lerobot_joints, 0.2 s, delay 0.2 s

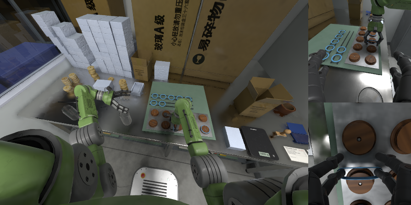R joints -13 -28 91 30 42 -113 50, 465 -85 797, 0 9 -100, 100 0 0, 59, tips 19 -38 146, 18 38 147, -18 38 147, -18 -38 147. L joints 35 -4 85 12 128 -152 55, 505 240 978, 15 -90 -40, -99 -17 -1, 126, tips 19 73 146, 18 -73 147, -18 -73 147, -18 73 147. Torso joints 673. Base. Camera 107 11 1513, 61 8 -79, 13 -99 0
{"right_j1.pos": -13.1, "right_j2.pos": -27.8, "right_j3.pos": 90.8, "right_j4.pos": 30.5, "right_j5.pos": 42.0, "right_j6.pos": -112.7, "right_j7.pos": 50.3, "right_grip.pos": 47, "right_thumb_x.pos": 18.9, "right_thumb_y.pos": -37.5, "right_thumb_z.pos": 146.2, "right_index_x.pos": 18.4, "right_index_y.pos": 37.9, "right_index_z.pos": 146.5, "right_middle_x.pos": -18.4, "right_middle_y.pos": 37.7, "right_middle_z.pos": 147.0, "right_ring_x.pos": -18.4, "right_ring_y.pos": -38.1, "right_ring_z.pos": 146.9, "left_j1.pos": 34.9, "left_j2.pos": -3.5, "left_j3.pos": 84.5, "left_j4.pos": 12.1, "left_j5.pos": 128.3, "left_j6.pos": -151.6, "left_j7.pos": 55.0, "left_grip.pos": 100, "left_thumb_x.pos": 18.6, "left_thumb_y.pos": 73.0, "left_thumb_z.pos": 146.5, "left_index_x.pos": 18.4, "left_index_y.pos": -72.9, "left_index_z.pos": 146.7, "left_middle_x.pos": -18.4, "left_middle_y.pos": -72.8, "left_middle_z.pos": 146.8, "left_ring_x.pos": -18.4, "left_ring_y.pos": 72.9, "left_ring_z.pos": 146.8, "t1.pos": 673.0, "forward.pos": 0.0, "left.pos": 0.0, "turn_left.pos": 0.0}

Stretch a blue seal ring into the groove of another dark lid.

{"right_j1.pos": -11.2, "right_j2.pos": -28.8, "right_j3.pos": 90.7, "right_j4.pos": 31.2, "right_j5.pos": 42.3, "right_j6.pos": -112.1, "right_j7.pos": 48.5, "right_grip.pos": 47, "right_thumb_x.pos": 18.9, "right_thumb_y.pos": -37.4, "right_thumb_z.pos": 146.2, "right_index_x.pos": 18.4, "right_index_y.pos": 38.4, "right_index_z.pos": 146.6, "right_middle_x.pos": -18.4, "right_middle_y.pos": 43.7, "right_middle_z.pos": 146.5, "right_ring_x.pos": -18.4, "right_ring_y.pos": -44.0, "right_ring_z.pos": 147.3, "left_j1.pos": 34.9, "left_j2.pos": -3.5, "left_j3.pos": 84.4, "left_j4.pos": 12.1, "left_j5.pos": 128.3, "left_j6.pos": -151.6, "left_j7.pos": 54.9, "left_grip.pos": 100, "left_thumb_x.pos": 18.6, "left_thumb_y.pos": 73.3, "left_thumb_z.pos": 147.0, "left_index_x.pos": 18.4, "left_index_y.pos": -72.9, "left_index_z.pos": 146.7, "left_middle_x.pos": -18.4, "left_middle_y.pos": -72.7, "left_middle_z.pos": 146.9, "left_ring_x.pos": -18.4, "left_ring_y.pos": 72.8, "left_ring_z.pos": 146.8, "t1.pos": 673.1, "forward.pos": 0.0, "left.pos": 0.0, "turn_left.pos": 0.0}
